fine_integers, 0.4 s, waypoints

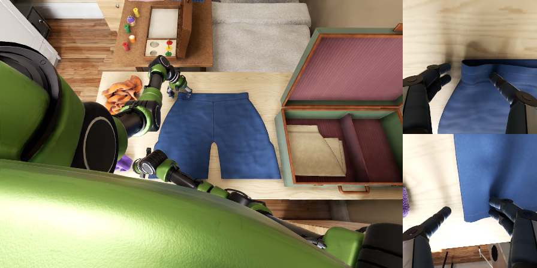R 144 304 21, 0 0 -100, 31 -95 0, 66, tips 0 -42 145, 12 41 146, -12 41 146. L 583 349 21, 0 0 -100, 29 -96 0, 66, tips 0 42 146, 12 -41 147, -12 -41 147. Base. Head 22 69. Camera 85 24 939, 33 13 -93, 37 -93 0
14448,30399,2116,30987,4902,-8,6588,0,-4209,14524,1151,4088,14639,-1152,4088,14639,58314,34928,2142,31082,4545,-4,6625,0,4231,14556,1151,-4104,14696,-1151,-4104,14696,0,0,0,3825,12014

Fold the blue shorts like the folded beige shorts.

14476,30553,1949,31006,4903,2,6627,0,-4235,14525,1152,4091,14648,-1152,4091,14648,58204,34962,1915,31087,4534,-9,6621,0,4215,14554,1151,-4070,14693,-1151,-4070,14693,-4,15,-1,3808,12007
